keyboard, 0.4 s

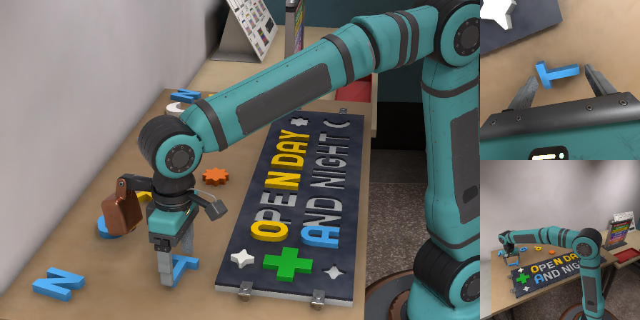R -111 689 920, 0 100 0, -29 0 -96, 84. Base. Camera 718, 0 47 88, 100 0 0

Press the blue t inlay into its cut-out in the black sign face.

> f4 x25
